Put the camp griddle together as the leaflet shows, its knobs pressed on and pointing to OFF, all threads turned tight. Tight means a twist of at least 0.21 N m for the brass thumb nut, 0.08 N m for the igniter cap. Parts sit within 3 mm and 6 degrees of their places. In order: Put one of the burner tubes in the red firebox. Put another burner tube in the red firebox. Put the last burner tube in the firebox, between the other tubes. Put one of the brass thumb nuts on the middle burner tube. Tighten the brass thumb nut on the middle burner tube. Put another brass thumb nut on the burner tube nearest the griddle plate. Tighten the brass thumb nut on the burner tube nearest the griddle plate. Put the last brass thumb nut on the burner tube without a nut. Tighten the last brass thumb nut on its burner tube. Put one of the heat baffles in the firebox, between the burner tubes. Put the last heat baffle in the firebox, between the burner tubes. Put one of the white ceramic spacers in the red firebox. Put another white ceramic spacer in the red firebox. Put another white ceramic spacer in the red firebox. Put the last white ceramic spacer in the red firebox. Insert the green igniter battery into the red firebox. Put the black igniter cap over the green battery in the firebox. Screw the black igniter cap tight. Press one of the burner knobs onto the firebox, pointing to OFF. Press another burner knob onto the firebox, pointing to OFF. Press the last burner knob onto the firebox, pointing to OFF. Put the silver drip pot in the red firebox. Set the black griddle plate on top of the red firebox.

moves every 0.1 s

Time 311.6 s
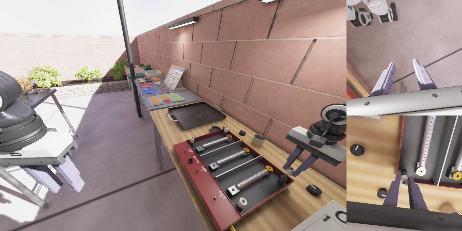C532 R615610319499600500462499592021e635544246 L430584290500600500400500496046e368530248

R499505500
R500505500
R500506500
R500506500
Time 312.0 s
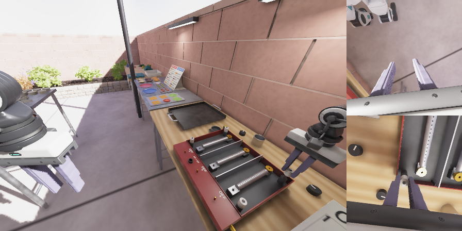C532 R615612319499600500462499592021e635544246 L430584290500600500400500496046e368530248

R500505500
R500505500
R500505500
R500505500
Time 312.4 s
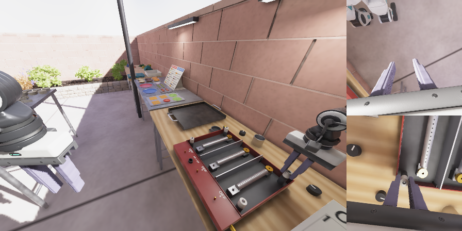C532 R615615319499600500462499592021e635544246 L430584290500600500400500496046e368530248

R500506500
R500506500
R500505500
R500504500
